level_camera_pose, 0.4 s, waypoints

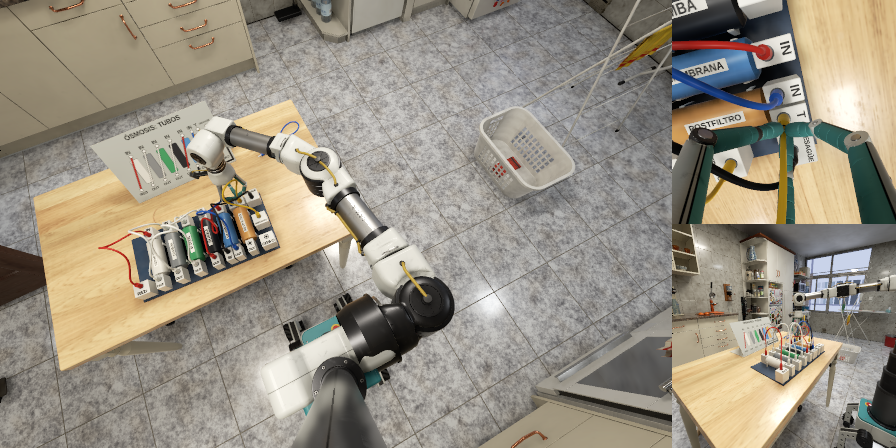R -367 1011 501, 0 100 0, 35 0 94, 1, tips 0 -8 200, 5 4 201, -3 5 200. Base. Camera 1121, 0 93 36, 100 0 0
R408753375500600500535500594001t500500500i500500500m500500500 B500500500

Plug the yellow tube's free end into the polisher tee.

R409753375500600500535500594000t500500498i499498496m499498497
